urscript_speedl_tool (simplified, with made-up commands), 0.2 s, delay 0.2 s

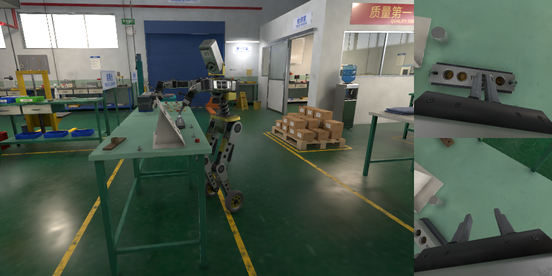R -458 270 2008, -28 82 -50, -87 0 49, 50. L -229 314 1966, -54 84 -4, -7 0 100, 8. Base. Camera 424, 0 26 96, 100 2 0

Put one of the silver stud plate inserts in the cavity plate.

right: speedl(in_tool([0.000, 0.000, 0.000, 0.00, 0.00, 0.00]), a=5)
right: rq_move(140)
left: speedl(in_tool([-0.032, 0.012, 0.050, 0.00, 0.00, 0.00]), a=5)
left: rq_move(255)
set_base([0.000, 0.000, 0.00])
